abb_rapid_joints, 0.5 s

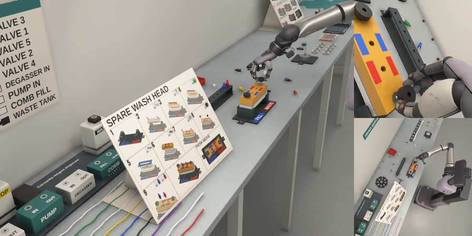R joints 135 68 37 122 78 41 -146, 476 -184 110, 0 0 -100, 92 38 0, 18, tips 13 25 104, 20 56 105, 5 55 105, -9 36 47. Torso joints 770. Base. Camera -45 1241 711, 49 -75 -45, -85 -52 -5
MoveAbsJ [135.4,67.9,37.3,121.8,77.7,41.1,-145.5], vmax, fine, tool0;
g_MoveTo 18.2;
Set_thumb [12.9,24.9,104.0];
Set_index [19.8,55.9,105.1];
Set_middle [4.7,55.5,104.9];
Set_ring [-8.6,35.5,46.8];
Set_torso [769.9];
Set_base [0.0,0.0,0.0];

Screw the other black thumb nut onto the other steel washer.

MoveAbsJ [134.4,67.6,37.0,121.6,76.5,40.1,-144.7], vmax, fine, tool0;
g_MoveTo 3.8;
Set_thumb [13.9,38.8,99.6];
Set_index [17.8,47.0,103.1];
Set_middle [5.7,48.5,101.9];
Set_ring [-8.6,36.5,46.8];
Set_base [0.0,0.2,0.0];
